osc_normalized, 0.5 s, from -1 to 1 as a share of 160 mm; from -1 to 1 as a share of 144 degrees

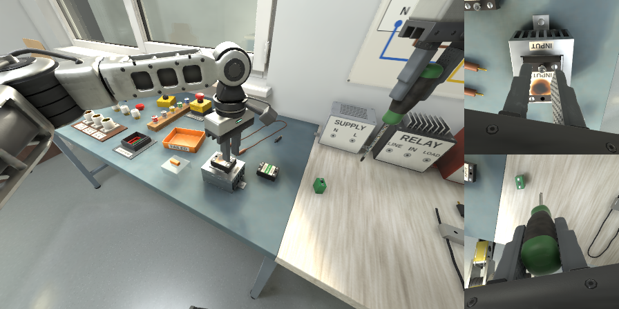R 432 -259 288, 0 0 -100, 11 -99 0, 29. L 443 47 110, 0 0 -100, -79 62 0, 22. Base. Head 6 42. Camera 123 9 397, 74 8 -67, 11 -99 0

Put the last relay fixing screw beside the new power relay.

[0.000, 0.000, 0.000, 0.000, 0.000, 0.000, 0.66, -0.002, 0.000, -0.084, 0.000, 0.000, 0.000, 0.60, 0.000, 0.000, 0.000, 0.000, 0.000]
